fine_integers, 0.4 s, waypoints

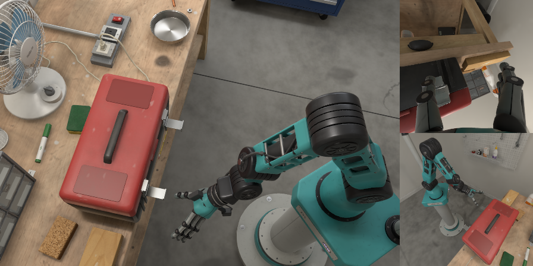R 490 -187 112, 75 -18 -64, 44 86 27, 106, tips 0 -64 122, 19 62 123, 0 62 123, -19 62 123. Camera 592 23 1152, -24 -34 -91, -85 52 3
49031,-18713,11230,6626,21685,681,10590,0,-6378,12189,1934,6238,12328,0,6238,12328,-1935,6238,12328

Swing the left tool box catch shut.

51552,-20469,8869,6620,21679,679,10590,0,-6376,12190,1935,6235,12329,0,6235,12329,-1935,6235,12329
